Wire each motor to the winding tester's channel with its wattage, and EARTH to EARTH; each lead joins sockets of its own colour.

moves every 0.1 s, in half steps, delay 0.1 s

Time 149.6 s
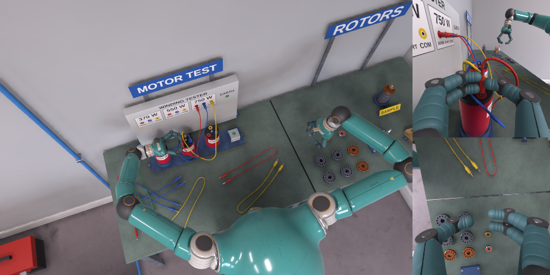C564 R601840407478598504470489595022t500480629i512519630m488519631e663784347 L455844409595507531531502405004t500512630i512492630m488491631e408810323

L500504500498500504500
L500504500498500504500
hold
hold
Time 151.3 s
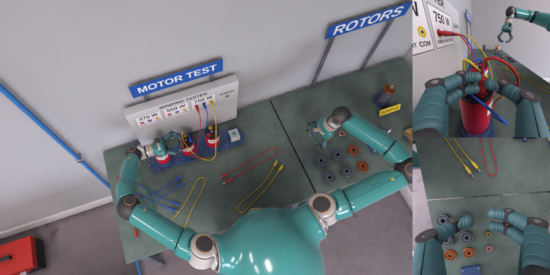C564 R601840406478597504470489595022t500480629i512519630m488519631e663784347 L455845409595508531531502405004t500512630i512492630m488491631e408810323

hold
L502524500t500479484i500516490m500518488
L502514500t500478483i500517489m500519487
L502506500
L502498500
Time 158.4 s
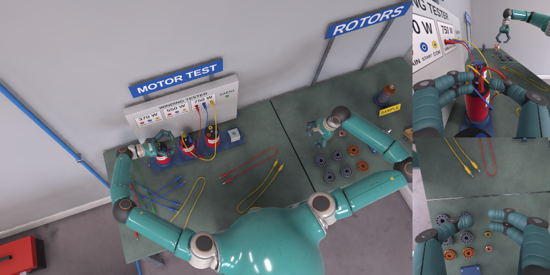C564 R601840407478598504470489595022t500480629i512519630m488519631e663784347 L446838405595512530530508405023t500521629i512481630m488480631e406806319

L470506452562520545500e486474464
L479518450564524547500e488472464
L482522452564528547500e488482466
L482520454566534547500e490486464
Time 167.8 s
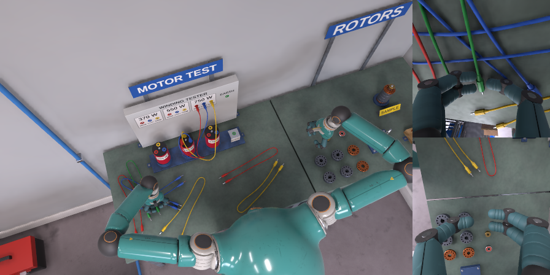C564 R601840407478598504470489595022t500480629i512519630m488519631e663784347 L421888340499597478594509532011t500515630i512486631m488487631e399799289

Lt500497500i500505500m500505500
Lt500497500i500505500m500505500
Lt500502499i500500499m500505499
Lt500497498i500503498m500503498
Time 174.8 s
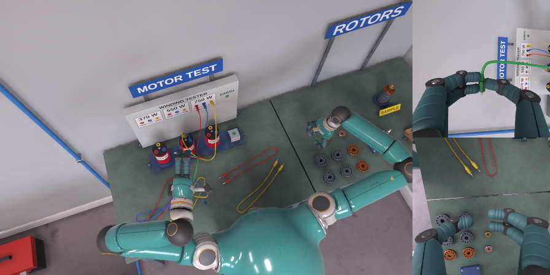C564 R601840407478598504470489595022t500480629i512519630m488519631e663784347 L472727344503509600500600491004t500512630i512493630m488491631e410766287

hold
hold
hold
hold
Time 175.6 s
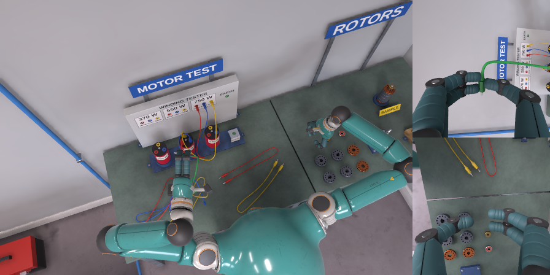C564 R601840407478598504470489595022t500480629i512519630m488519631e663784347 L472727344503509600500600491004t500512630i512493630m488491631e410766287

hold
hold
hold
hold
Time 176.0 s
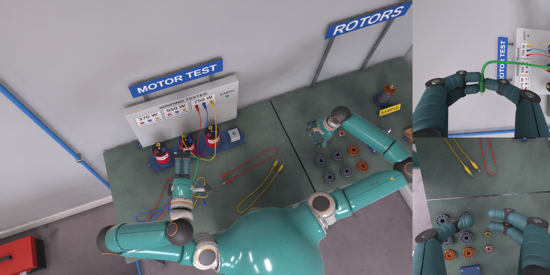C564 R601840407478598504470489595022t500480629i512519630m488519631e663784347 L472727344503509600500600491004t500512630i512493630m488491631e410766287

hold
R488494494498500502500
R472488484496498506500
R450478471492496512500
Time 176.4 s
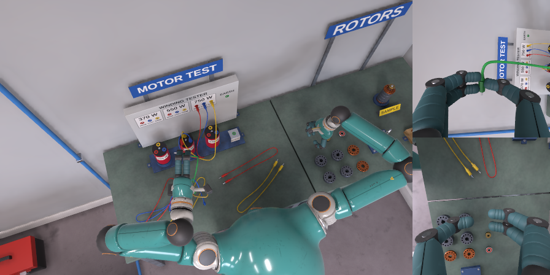C564 R599839406477597503470490595022t500480629i512519630m488519631e663784348 L472727344503509600500600491004t500512630i512493630m488491631e410766287

R430470461490494520500
R414464453486492524500
R405464449482492528500
R399468447480492532500 L500500500
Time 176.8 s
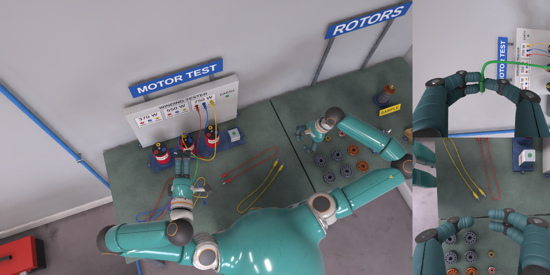C564 R583832396463593493467494594022t500480629i512519630m488519631e662784351 L472727344503509600500600491004t500512630i512493630m488491631e410766287

R399474447480492534500
R397482449480490536500
R394492451480490538500
R392504455480490538500
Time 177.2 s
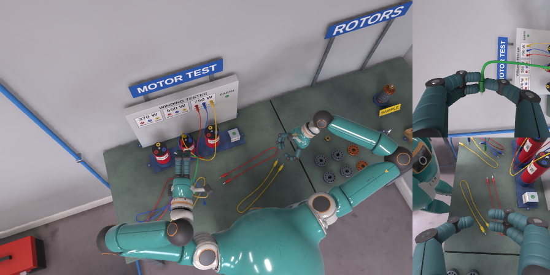C564 R560827385442578477461499592022t500480629i512519630m488519631e658786359 L472727344503509600500600491004t500512630i512493630m488491631e410766287

R390516459480490538500e467526560
R392530461480492538500e461534564
R396544459480492538500e459550566
R404554453482492536500
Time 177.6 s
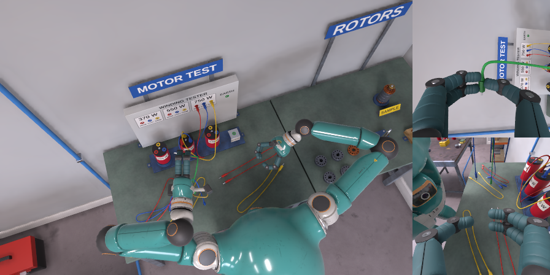C564 R536831375426555462454501589022t500480629i512519630m488519631e651792371 L472727344503509600500600491004t500512630i512493630m488491631e410766287

R409558447484494532500e449600561
R413558437486494530500e443620553
R417550431486496528500e440620541
R423538437488496524500e436600531
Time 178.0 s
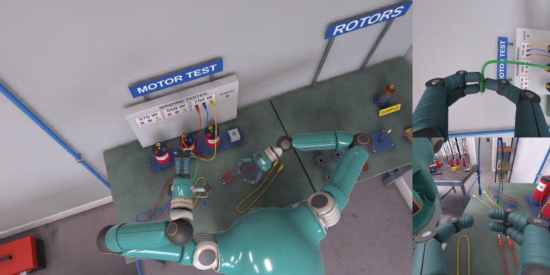C564 R514843360418529451449501586022t500480629i512519630m488519631e636818387 L472727344503509600500600491004t500512630i512493630m488491631e410766287

R431530449490498520500e438578523
R450520467e452544516
R470512482500500504500e468516512
R486504492e482500508
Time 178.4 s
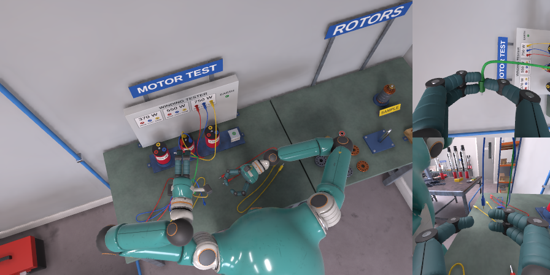C564 R503847352416519449448500585022t500480629i512519630m488519631e627829390 L472727344503509600500600491004t500512630i512493630m488491631e410766287

R494502496e492498504
Re496498502
hold
hold
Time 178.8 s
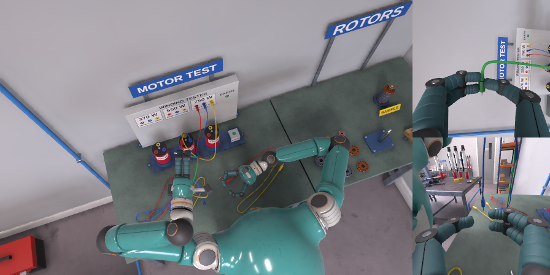C564 R501848351416519449448499585022t500480629i512519630m488519631e624829392 L472727344503509600500600491004t500512630i512493630m488491631e410766287

hold
R492502496
R484504492 Lt500477482
R472508486498500500500
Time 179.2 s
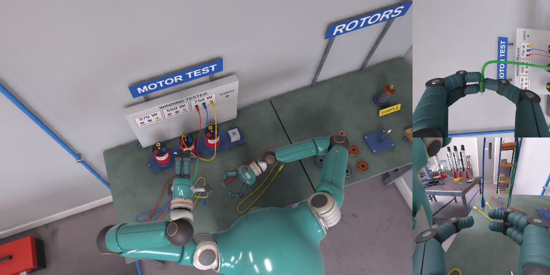C564 R500848351416519449448499585022t500480629i512519630m488519631e623829392 L472727344503509600500600491004t500512630i512493630m488491631e410766287

R464508482498500502500
R460510478498500502500
R458510478498500502500
R456510480498500504500
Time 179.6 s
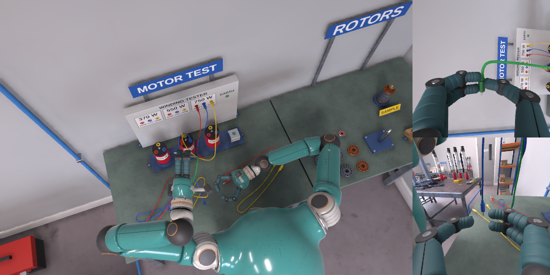C564 R492850346416517448448500585022t500480629i512519630m488519631e615831395 L472727344503509600500600491004t500512630i512493630m488490631e410766287

R456510478
R458510478498502502500
R458510478498502502500
R462510480498500502500
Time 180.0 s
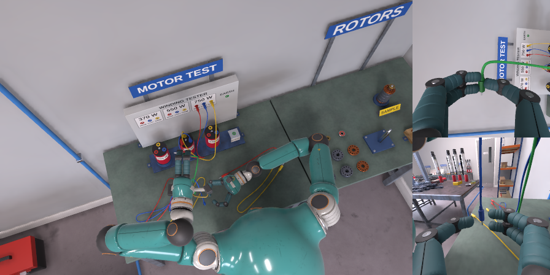C564 R482852341415514449448500585022t500480629i512519630m488519631e601834397 L472727344503509600500600491004t500512630i512493630m488490631e410766287

R466508484
R474506488
R484504492500500502500
hold
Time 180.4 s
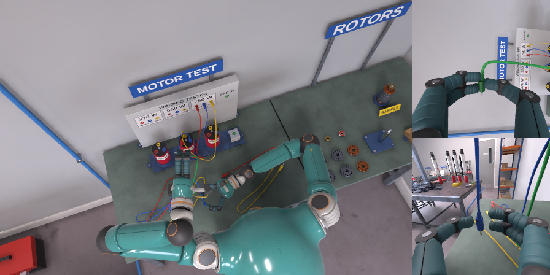C564 R476853338416513448448500585022t500480629i512519630m488519631e595835397 L472727344503509600500600491004t500512630i512493630m488490631e410766287

hold
R500498500
Rt500506500i500495500m500495500
hold
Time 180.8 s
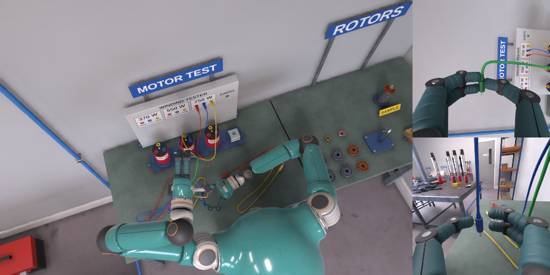C564 R476853338415512448448500585022t500480629i512519630m488519630e594836396 L472727344503509600500600491004t500512630i512493630m488490631e410766287

Ri500495500m500495500
Rt500503500i500495500m500495500
Ri500495500m500495500
Rt500503500i500495500m500495500
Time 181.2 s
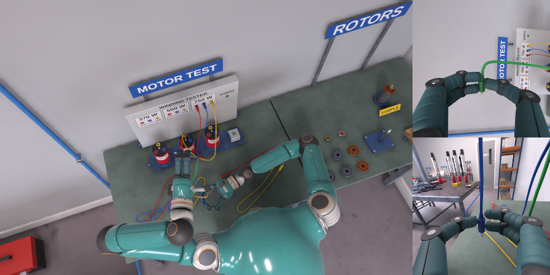C564 R476853338415512448448500585010t500486629i512512631m488513631e594836396 L472727344503509600500600491004t500512630i512493630m488490631e410766287

Rt500498500i500495500m500500499
Rt500501499i500499499m500498499
Rt500505497i500496497m500495497
Rt500509495i500494496m500492496
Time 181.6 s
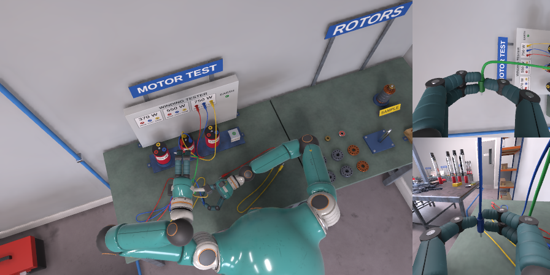C564 R476853338415512448448500585008t500485629i512509631m488511630e594836396 L472727344503509600500600491004t500512630i512493630m488490631e410766287

Rt500509495m500492496
hold
Ri500494497
Rt500508496
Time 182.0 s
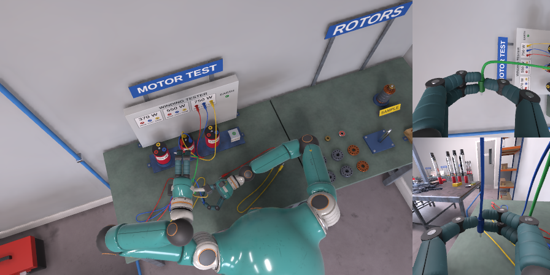C564 R476853338415512448448500585005t500487628i512509630m488510630e594836396 L472727344503509600500600491004t500512630i512493630m488490631e410766287

Ri500493497
hold
hold
R498502498
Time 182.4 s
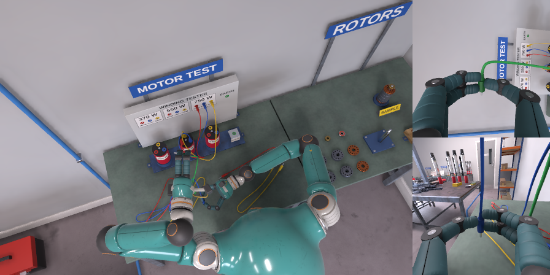C564 R476853338415512448448500585005t500487629i512509630m488510630e594836396 L472727344503509600500600491004t500512630i512493630m488490631e410766287

hold
R500500500
hold
hold
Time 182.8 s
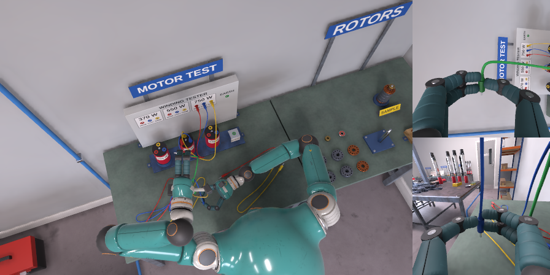C564 R475854338415512448448500585005t500487629i512509630m488510630e594836396 L472727344503509600500600491004t500512630i512493630m488490631e410766287

hold
R504502502 L502492502502500498500
R508506504500500498500 L504480502504502498500
R514510508502502496500 L508464506508502498500
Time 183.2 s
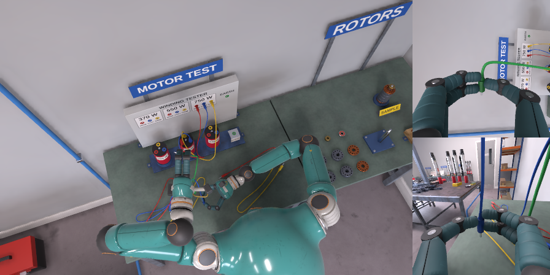C564 R476854338416513448448500585005t500487629i512509630m488510630e594837396 L472726344503508600500600492004t500512630i512493630m488490631e410766287

R520514512504502494500 L510450508514504498500
R526518514504502492500 L512440510518506496500
R528520514504500490500 L512434510520506494500e514486534
R528522516506500490500 L514432510522508496500e514488536
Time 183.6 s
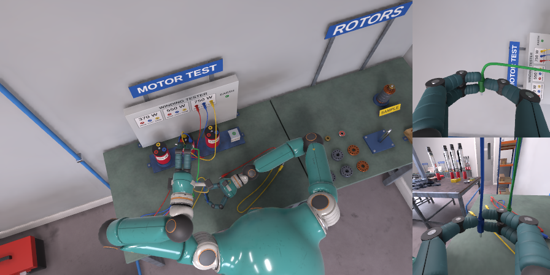C564 R481857341416518450449501586005t500487629i512509630m488510630e598833397 L475714346507498600502600502004t500512630i512493630m488490631e412763291

R528522518506502488500 L514432512524508496500
R528520516506502488500 L512432510526508494500
R528520514508502488500 L512432510526510494500
R528520514508502488500 L514434512526510494500
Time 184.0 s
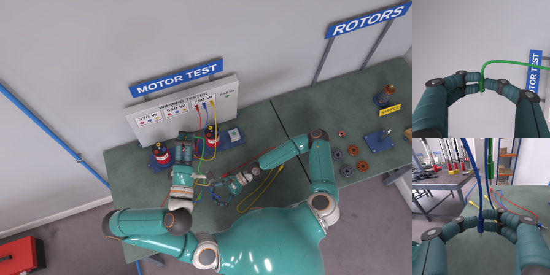C564 R487862344417527451450501586005t500487629i512509630m488510630e602826398 L478699348513480597506598519004t500512630i512493630m488490631e415761298

R528518516506502488500 L514434514526510494500
R528520516506502488500 L514434514526510494500
R528520516508502488500 L512432512528510494500
R528520516508502488500 L512434512526510494500
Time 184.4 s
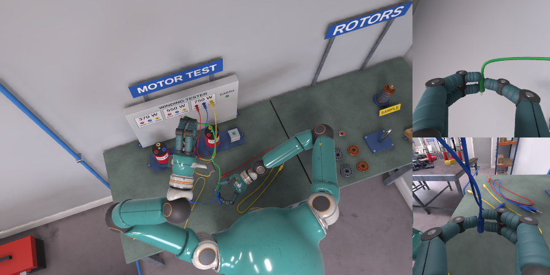C564 R493867348419537455451500587005t500487629i512509630m488510630e605817399 L481683351519461590513592537004t500512630i512493630m488490631e417759303

R528520516506502488500 L514434512526510494500
R528520516504502490500 L514434512524510496500
R526520514504500490500 L514432512524510496500
R524518512504500492500 L514432512522510496500
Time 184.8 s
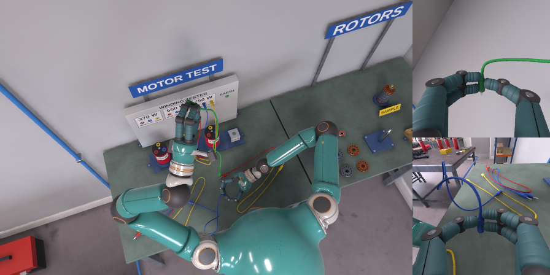C564 R500872352422546458452501588005t500487629i512509630m488510630e607809399 L485666354524443578520582554004t500512630i512493630m488490631e422757312

R518514510504500494500 L512436512520508496500
R514510508 L512444510516506496500
R508506506502500498500 L510454508512504498500
L506468506508504498500
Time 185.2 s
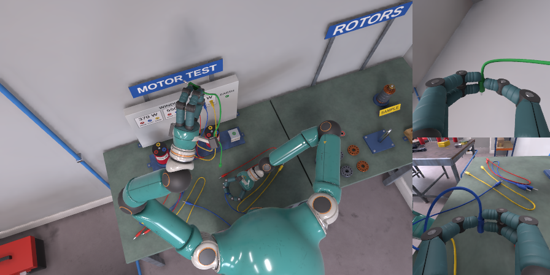C564 R503874353424549459452500588005t500487629i512509630m488510630e609808399 L487655356526434571524575561004t500512630i512493630m488490631e427755317

R500500500 L502480502
L502490500
L500496500502500500500
hold
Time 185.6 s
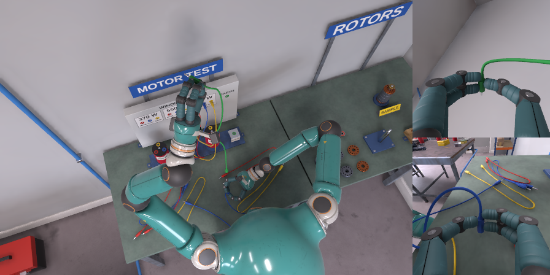C564 R503875354424550459452500588005t500487629i512509630m488510630e609808399 L488651356527432568525573563004t500512630i512493630m488490631e430753318

hold
hold
hold
hold
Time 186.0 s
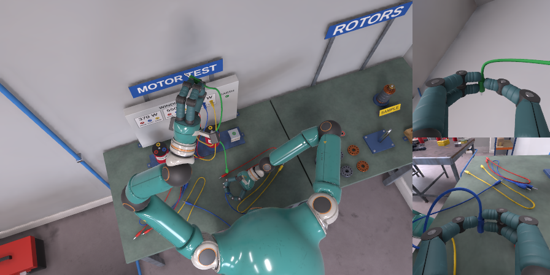C564 R503875354424550459452500588005t500487629i512509630m488510630e609808399 L488651356527432568525573563004t500512630i512493630m488490631e430753319

hold
hold
hold
hold
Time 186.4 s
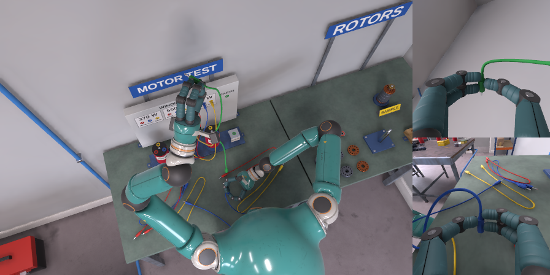C564 R503875354424550459452500588005t500487629i512509630m488510630e609808399 L488651356527432568525573563004t500512630i512493630m488490631e430753319

hold
hold
hold
hold
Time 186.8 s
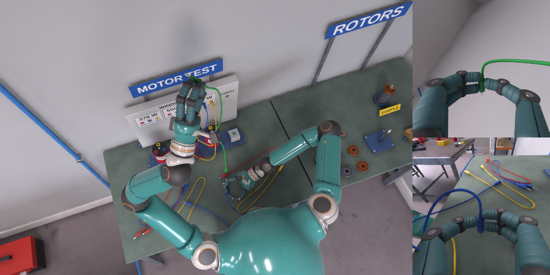C564 R503875354424550459452500588005t500487629i512509630m488510630e609808399 L488651356527432568525573563004t500512630i512493630m488490631e430753319

hold
hold
hold
hold
